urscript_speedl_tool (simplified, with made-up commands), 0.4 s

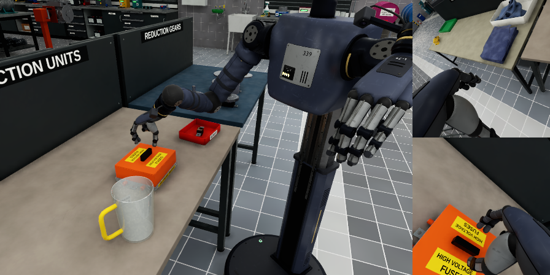R -212 519 913, -3 100 2, -94 -4 33, 54, tips 15 13 124, 24 82 125, 7 82 125, -10 41 60, -22 40 55. L 244 212 391, 0 100 0, 82 0 58, 96, tips 15 12 123, 21 -106 124, 4 -106 125, -13 -107 122, -28 -104 102. Base. Camera 659, 1 48 88, 100 -2 0

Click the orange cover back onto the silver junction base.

right: speedl(in_tool([-0.030, -0.049, -0.101, 0.03, 0.02, 0.00]), a=5)
right: rq_move(0)
right: set_thumb([0.000, -0.035, -0.002])
right: set_index([0.001, 0.037, -0.001])
right: set_middle([0.000, 0.039, 0.001])
right: set_ring([0.000, 0.002, 0.001])
right: set_little([0.001, -0.001, 0.004])
left: speedl(in_tool([0.000, 0.000, 0.000, 0.00, 0.00, 0.00]), a=5)
left: rq_move(0)
left: set_thumb([0.000, 0.000, 0.000])
left: set_index([0.000, 0.000, 0.000])
left: set_middle([0.000, 0.000, 0.000])
left: set_ring([0.000, 0.000, 0.000])
left: set_little([0.000, 0.000, 0.000])
set_base([0.000, 0.000, 0.000])
